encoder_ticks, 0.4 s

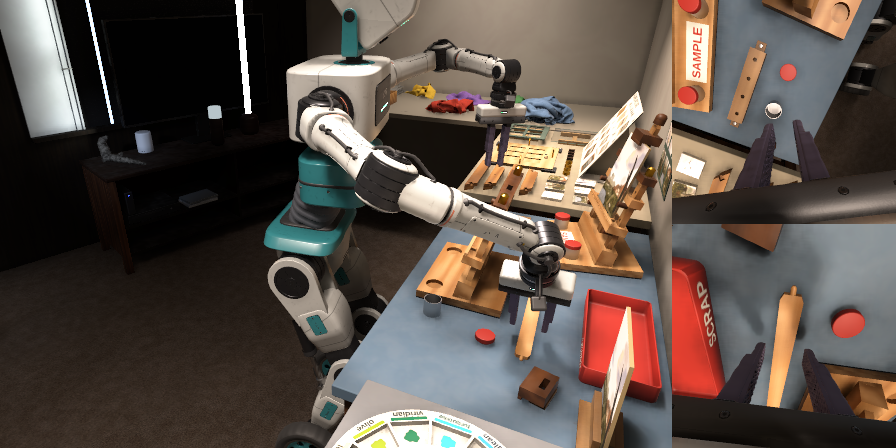R joints 82 56 -107 76 116 -56 -69, 523 -303 38, 8 40 -91, -98 20 0, 52. L joints 106 52 -102 107 99 -88 -18, 442 245 207, 0 0 -100, -95 -32 0, 26. Torso joints 350. Base. Camera 353 -1219 669, -24 87 -43, 97 26 -1
2986,2683,834,2918,3365,1415,1258,52,3249,2644,890,3267,3176,1049,1845,26,350,0,0,2048

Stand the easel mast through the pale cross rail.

2943,2662,842,2885,3368,1440,1235,52,3249,2643,890,3266,3176,1049,1845,26,350,0,0,2048
